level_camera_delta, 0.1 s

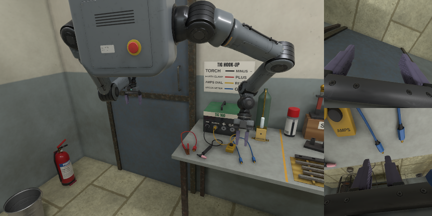R 377 532 860, -19 91 -37, 90 0 -45, 30. L -239 436 1352, 0 100 0, -96 0 29, 94. Base. Camera 1379, -2 34 94, 100 6 0

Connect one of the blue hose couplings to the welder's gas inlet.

R498506495501479499500 L500500500
